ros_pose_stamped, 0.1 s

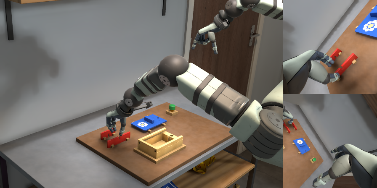R 470 -251 364, 0 0 -100, 100 0 0, 61, tips 13 -11 103, 13 89 104, 5 36 63, -8 34 55. L 647 79 75, -1 0 -100, -98 19 1, 28, tips 13 -19 104, 20 -59 105, 5 -60 105, -8 -34 56. Base. Camera -125 1116 771, 50 -78 -38, -83 -56 4
right_pose: {position: {x: 0.4699, y: -0.2513, z: 0.3640}, orientation: {x: -0.707, y: -0.707, z: 0.000, w: 0.001}}
right_gripper: {position: 0.0606}
right_thumb: {thumb_x: 0.0127, thumb_y: -0.0106, thumb_z: 0.1032}
right_index: {index_x: 0.0126, index_y: 0.0888, index_z: 0.1038}
right_middle: {middle_x: 0.0053, middle_y: 0.0363, middle_z: 0.0627}
right_ring: {ring_x: -0.0083, ring_y: 0.0338, ring_z: 0.0555}
left_pose: {position: {x: 0.6471, y: 0.0792, z: 0.0754}, orientation: {x: 0.637, y: -0.771, z: -0.001, w: 0.003}}
left_gripper: {position: 0.0280}
left_thumb: {thumb_x: 0.0126, thumb_y: -0.0189, thumb_z: 0.1042}
left_index: {index_x: 0.0200, index_y: -0.0594, index_z: 0.1054}
left_middle: {middle_x: 0.0054, middle_y: -0.0595, middle_z: 0.1051}
left_ring: {ring_x: -0.0082, ring_y: -0.0337, ring_z: 0.0556}
base: {forward: 0.0000, left: 0.0000, turn_left: 0.000}

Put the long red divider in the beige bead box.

right_pose: {position: {x: 0.4699, y: -0.2511, z: 0.3641}, orientation: {x: -0.707, y: -0.707, z: 0.000, w: 0.000}}
right_thumb: {thumb_x: 0.0125, thumb_y: -0.0103, thumb_z: 0.1033}
right_index: {index_x: 0.0130, index_y: 0.0890, index_z: 0.1042}
right_middle: {middle_x: 0.0054, middle_y: 0.0366, middle_z: 0.0625}
right_ring: {ring_x: -0.0083, ring_y: 0.0338, ring_z: 0.0560}
left_pose: {position: {x: 0.6487, y: 0.0809, z: 0.0623}, orientation: {x: 0.637, y: -0.771, z: -0.001, w: 0.003}}
left_gripper: {position: 0.0183}
left_thumb: {thumb_x: 0.0126, thumb_y: -0.0239, thumb_z: 0.1042}
left_index: {index_x: 0.0200, index_y: -0.0542, index_z: 0.1054}
left_middle: {middle_x: 0.0054, middle_y: -0.0543, middle_z: 0.1051}
left_ring: {ring_x: -0.0082, ring_y: -0.0338, ring_z: 0.0559}
